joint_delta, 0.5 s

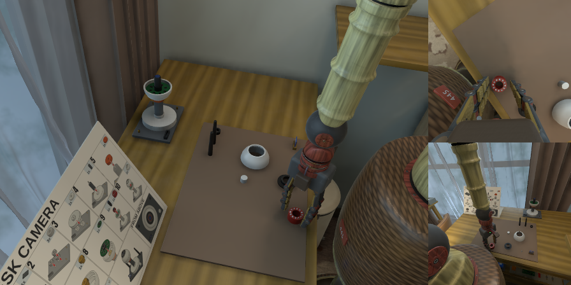R joints 12 -1 58 119 3 3 -69, 305 -59 43, 0 0 -100, 80 -60 0, 53. Torso joints 271. Camera 541 537 829, -2 -72 -69, -100 -4 6

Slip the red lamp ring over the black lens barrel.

R499509510491505491497472
